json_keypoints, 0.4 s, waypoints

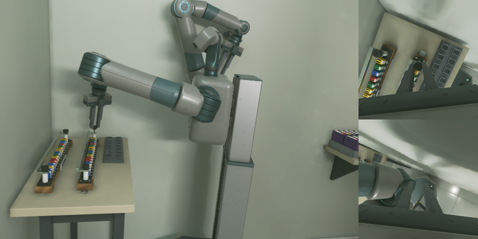R -7 -305 416, 33 -6 -94, -83 -50 -26, 30. L 605 -36 111, 14 -13 -98, -67 -74 0, 23. Base. Camera 106 1353 545, 5 -97 -25, -99 -8 9
{"right": {"points": [-46.7, -298.3, 529.1, 13.7, -292.4, 422.5, -28.1, -317.4, 409.4]}, "left": {"points": [587.8, -20.3, 228.6, 590.5, -52.1, 111.0, 619.5, -20.3, 110.9]}, "base": [0.0, 0.0, 0.000]}

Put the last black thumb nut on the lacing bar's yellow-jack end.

{"right": {"points": [-47.2, -297.8, 529.2, 13.2, -292.0, 422.6, -28.6, -317.0, 409.5]}, "left": {"points": [587.1, -20.0, 215.6, 597.5, -43.3, 97.9, 611.0, -28.5, 97.9]}, "base": [0.1, 0.0, 0.000]}
